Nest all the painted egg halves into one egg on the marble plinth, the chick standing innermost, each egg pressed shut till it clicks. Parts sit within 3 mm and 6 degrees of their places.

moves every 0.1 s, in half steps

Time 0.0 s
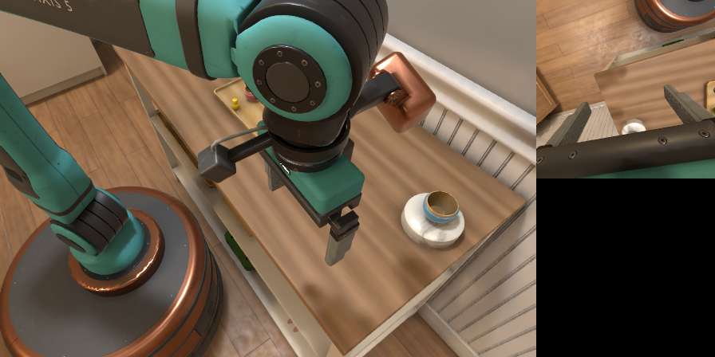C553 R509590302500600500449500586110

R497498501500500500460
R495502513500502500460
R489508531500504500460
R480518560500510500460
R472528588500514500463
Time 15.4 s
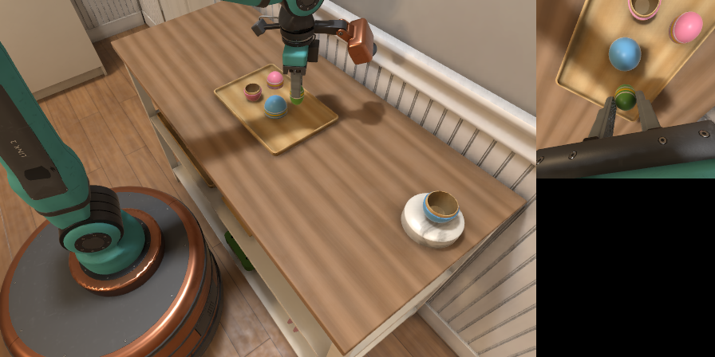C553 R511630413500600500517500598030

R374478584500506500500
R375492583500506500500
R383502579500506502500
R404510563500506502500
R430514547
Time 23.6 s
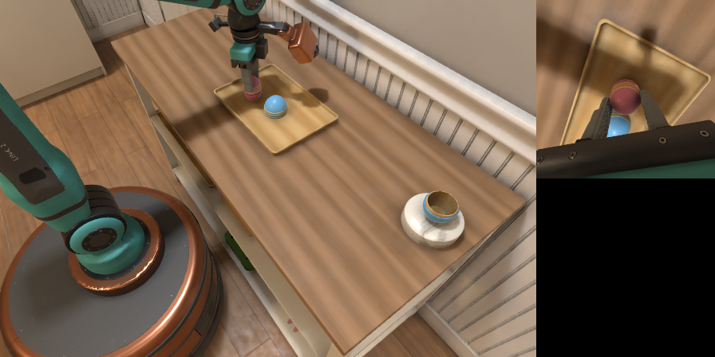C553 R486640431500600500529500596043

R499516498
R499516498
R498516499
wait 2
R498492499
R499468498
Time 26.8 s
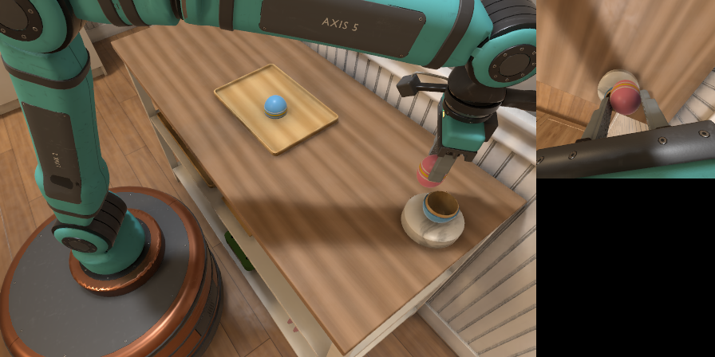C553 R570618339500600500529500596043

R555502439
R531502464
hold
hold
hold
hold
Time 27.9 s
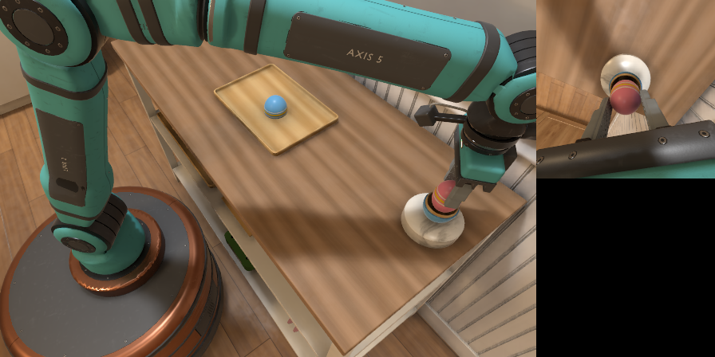C553 R574625332500600500529500596043

R496536501
R498518501
R498508501500500500514
hold
hold
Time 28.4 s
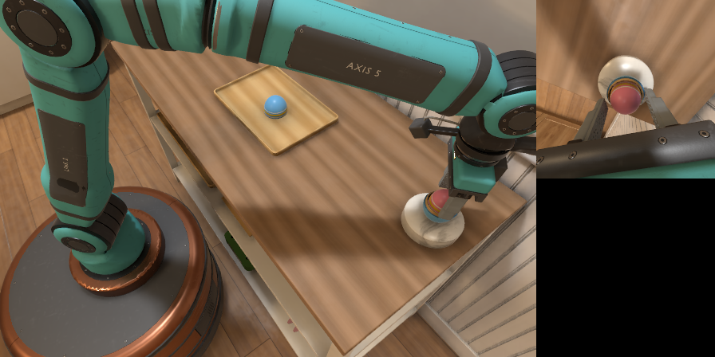C553 R574631332500600500529500596057

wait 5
R496496501
hold
hold
R496482501
R495466504500500500517
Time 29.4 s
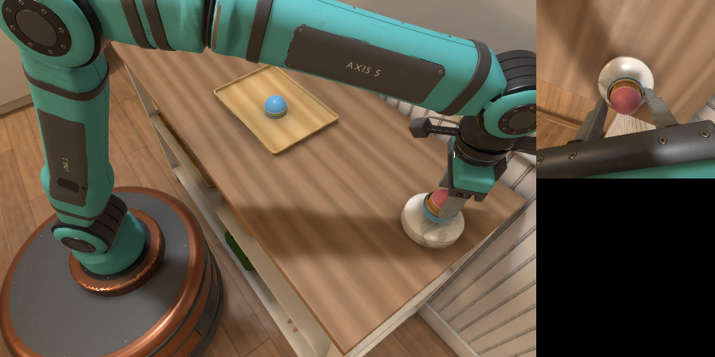C553 R574630332500600500529500596057

R484450517
R469444535
R444456563
R422472586
R409490605
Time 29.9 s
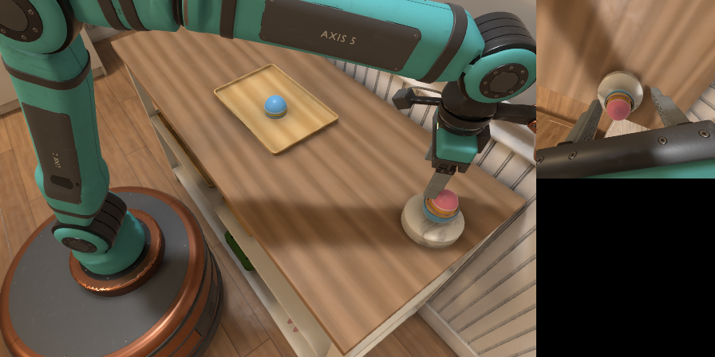C553 R566623342500600500529500596074

R400500612
R399506614
R399510614
R398510612
R398512612
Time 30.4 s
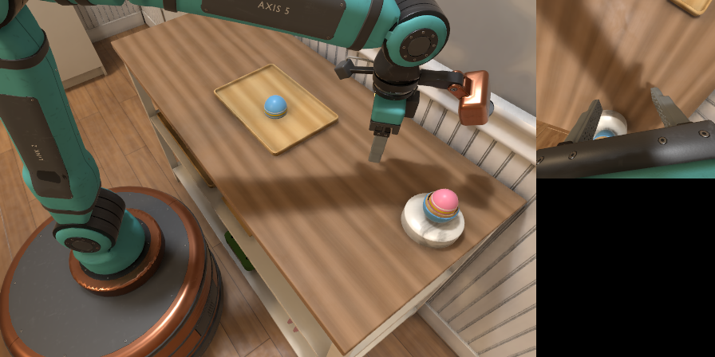C553 R547624364500600499529501596074

R399514614
R399514614
R399516614502500499500
R398518612
R398518612
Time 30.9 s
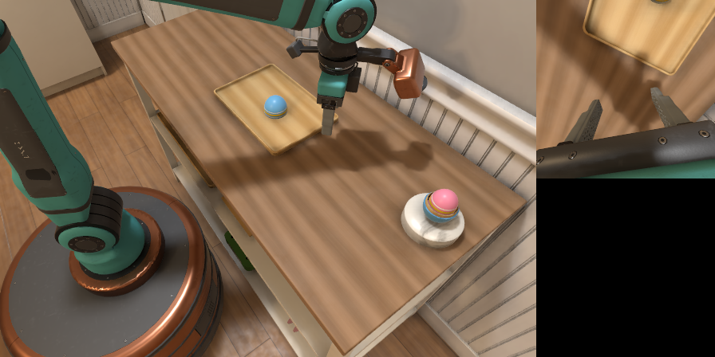C553 R528628386500600500529500596074

R400520613
R400520613
R400522613
R403524608
R409524600
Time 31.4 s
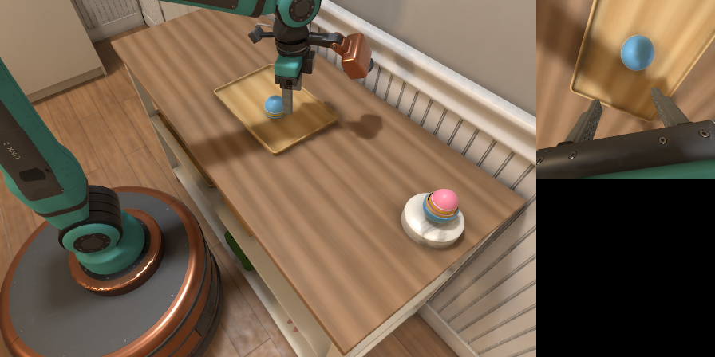C553 R509633407500600499529500596074

R426524581
R445522560
R469514536
R484506517
hold
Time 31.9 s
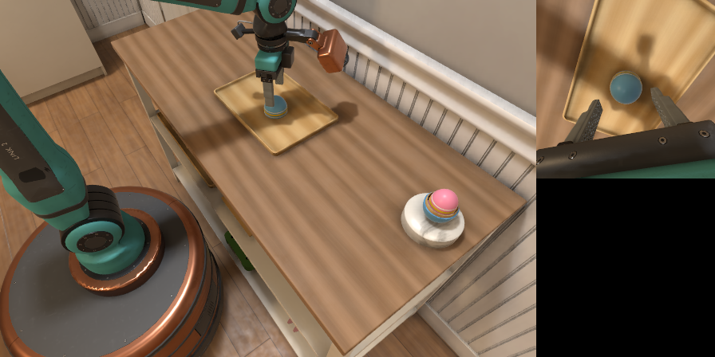C553 R500636417500600500529500596074

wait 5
R499500498
hold
hold
R500514500
R500530500
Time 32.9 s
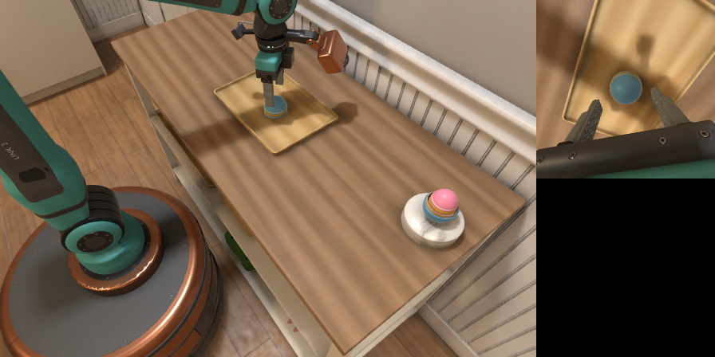C553 R500637417500600500529500596074

R500546500
R500550500
R499542498
R499530498
R499516498
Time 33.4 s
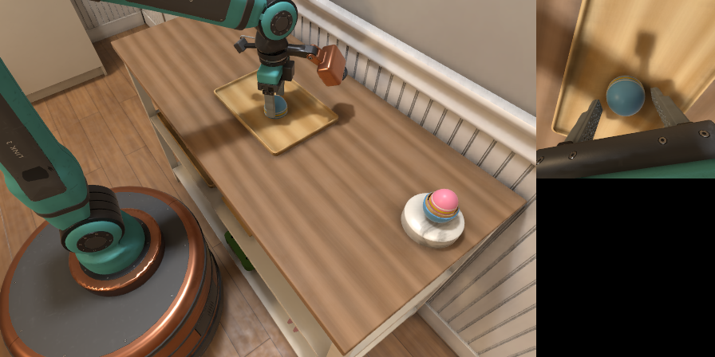C553 R501645417500600500529500596074

hold
R498502501
hold
R498500501500500500467
hold
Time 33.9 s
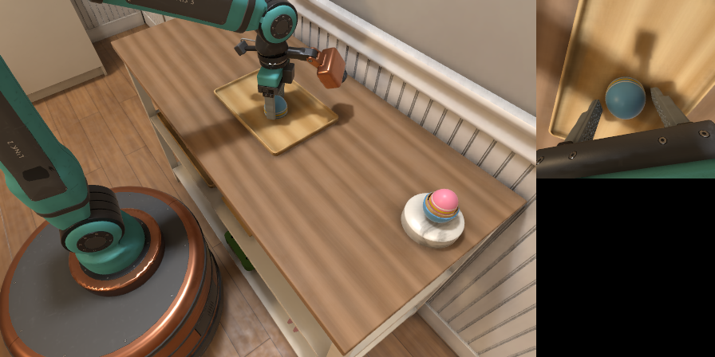C553 R501646417500600500529500596074

hold
hold
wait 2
R498482499
R501468496
R516452478
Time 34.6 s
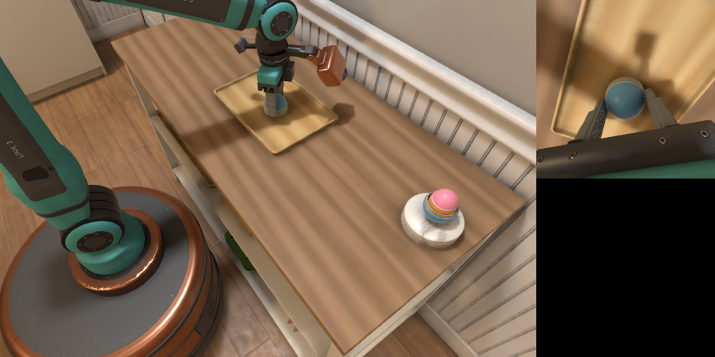C553 R501644417500600500529500596056

R537448456
R562448429
R577452410
R588454396
R592458391
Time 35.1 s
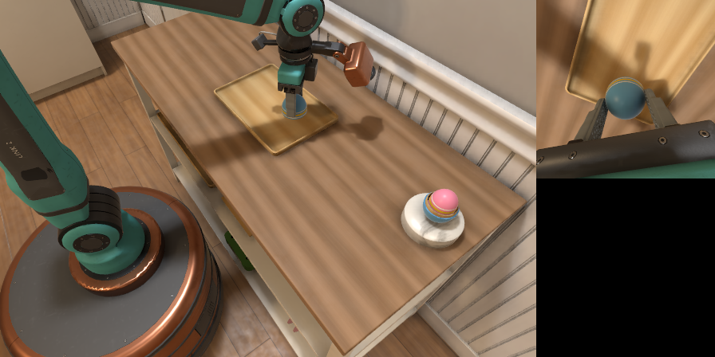C553 R514635402500600501529499596056

R593460388
R595464387
R595466387
R593466388
R594468390
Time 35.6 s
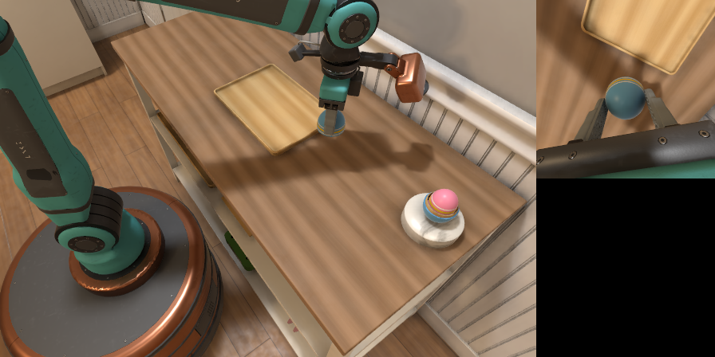C553 R532628381500600501529499596056

R594468390
R596470389
R595472387
R595472387
R593474388
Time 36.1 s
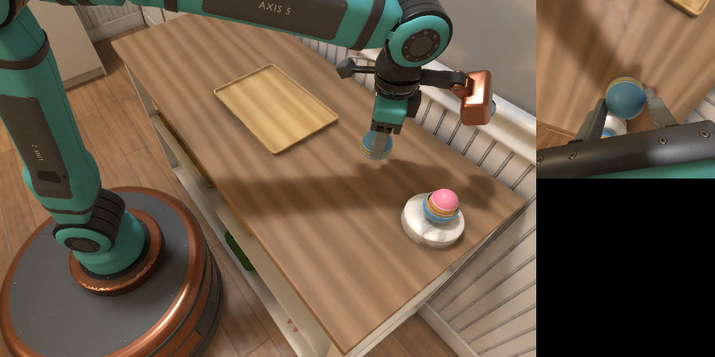C553 R551623359500600501529499596056

R594474388
R594476390
R593478392
R586482399
R569488416
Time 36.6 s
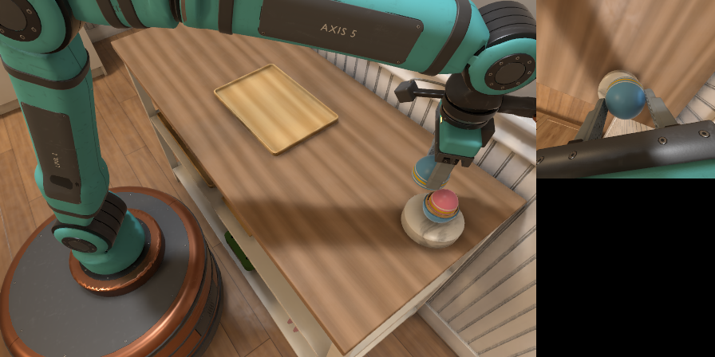C553 R569619338500600501529500596056

R550494439
R529498464
hold
hold
hold
R498496501
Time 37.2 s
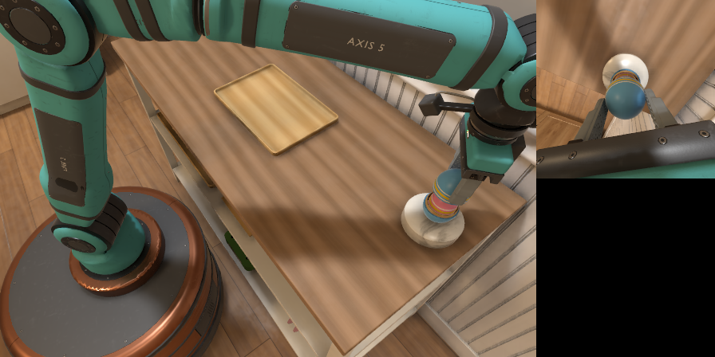C553 R575619332500600500529500596056

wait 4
R497496503
hold
hold
R496512501
R494530502
R494550502
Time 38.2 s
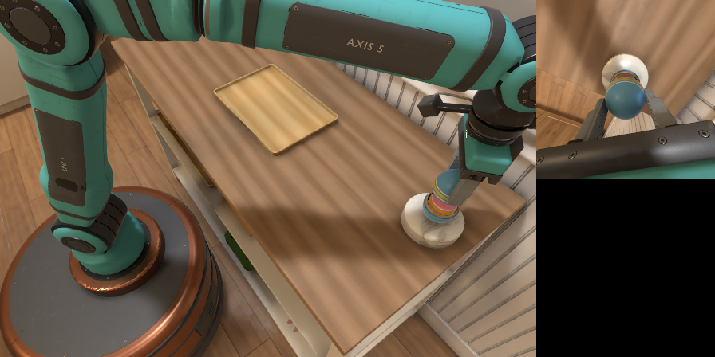C553 R574621333500600500529500596056

R496556501
R496548501
R498536501
R498524501
R498520501
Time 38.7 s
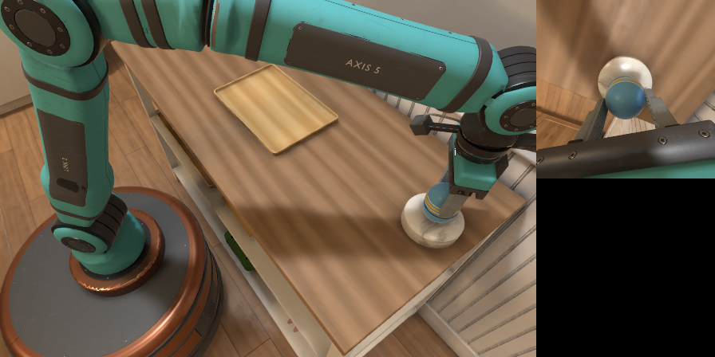C553 R574630333500600500529500596056

R498516501
R498516501
R496516501
R496516501
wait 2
R496508501
R496502501
R496496501
R496494501
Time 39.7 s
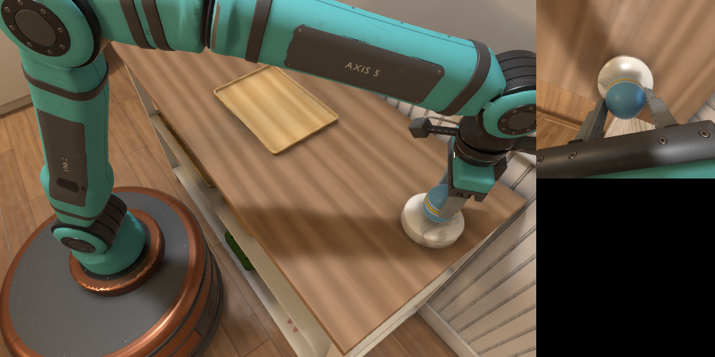C553 R574631332500600500529500596056

R496492501
hold
hold
R496494501500500500518
R496494501
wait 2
R498494501
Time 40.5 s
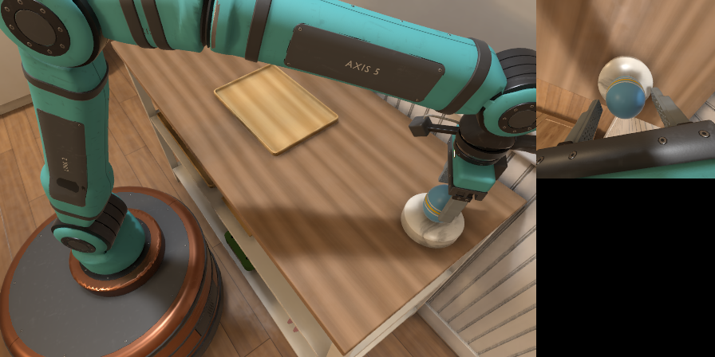C553 R574630333500600500529500596074

R498480501
R496460499
R483436491
R464416477
R446396466
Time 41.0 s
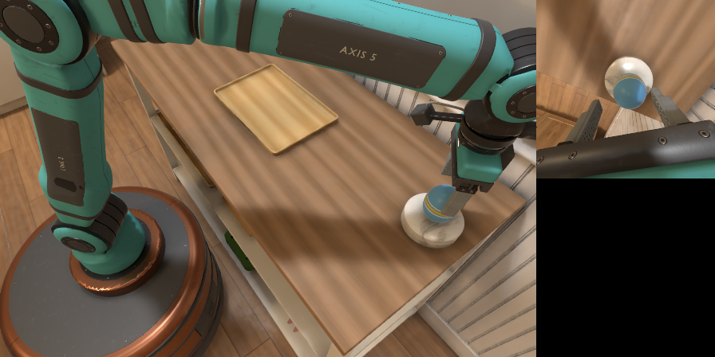C553 R571621331500600500529500596074

R435386459
R438402462
R449426469
R467456481
hold
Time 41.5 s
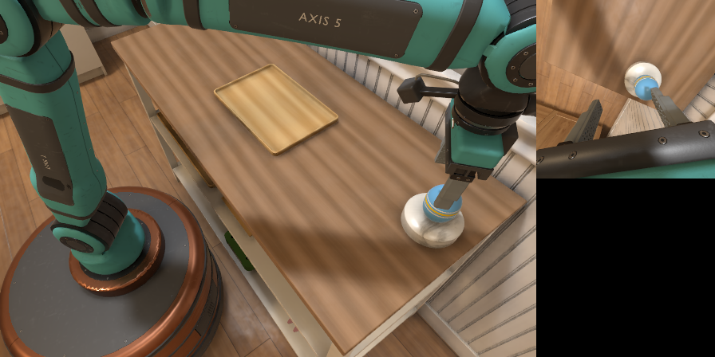C553 R562606324500600500529500596074

hold
hold
hold
hold
hold
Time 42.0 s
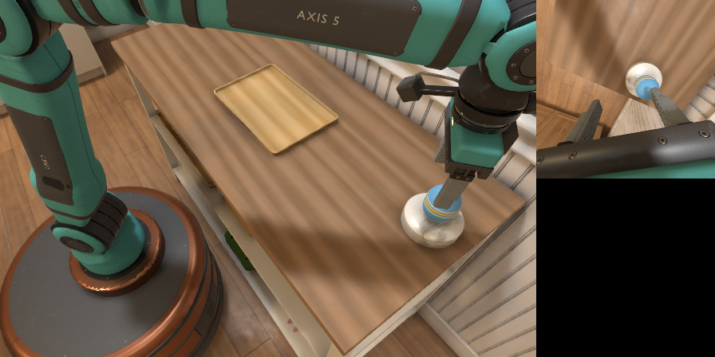C553 R562605324500600500529500596074

hold
hold
hold
hold
hold
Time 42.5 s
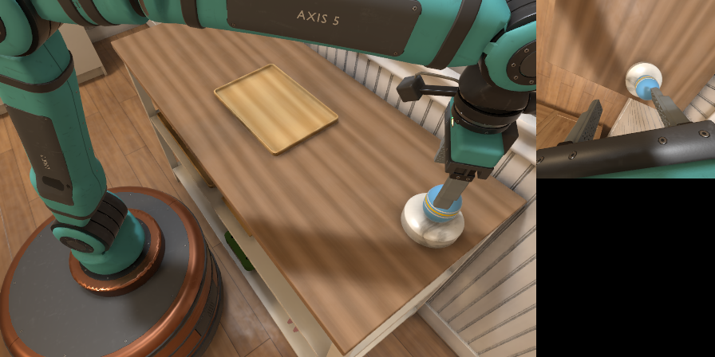C553 R562605324500600500529500596074

done
